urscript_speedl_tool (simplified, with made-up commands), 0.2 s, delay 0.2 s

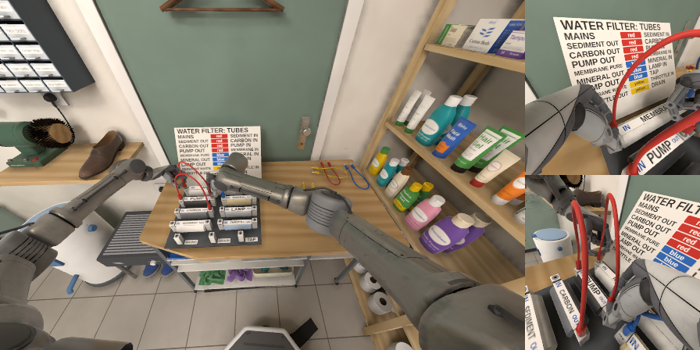R -228 595 509, -28 92 -25, -56 5 82, 1, tips 18 38 122, 19 61 124, 7 49 67, -11 47 60. L -366 594 568, 56 82 -9, -13 -1 -99, 1, tips 18 -38 122, 19 -62 123, 7 -48 68, -11 -47 60. Base. Head 3 43. Camera 1534, 0 69 73, 100 0 0

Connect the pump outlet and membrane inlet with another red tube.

right: speedl(in_tool([-0.003, 0.002, 0.002, 0.00, 0.00, 0.00]), a=5)
right: rq_move(255)
right: set_thumb([0.000, 0.000, 0.000])
right: set_index([0.000, 0.000, 0.000])
right: set_middle([0.000, 0.000, 0.000])
right: set_ring([0.000, 0.000, 0.000])
left: speedl(in_tool([0.000, 0.000, 0.000, 0.00, 0.00, 0.00]), a=5)
left: rq_move(254)
left: set_thumb([0.000, 0.000, -0.005])
left: set_index([0.000, 0.000, 0.000])
left: set_middle([0.000, 0.000, 0.000])
left: set_ring([0.000, 0.000, 0.000])
set_base([0.000, 0.000, 0.00])
set_head([0.00, 0.00])
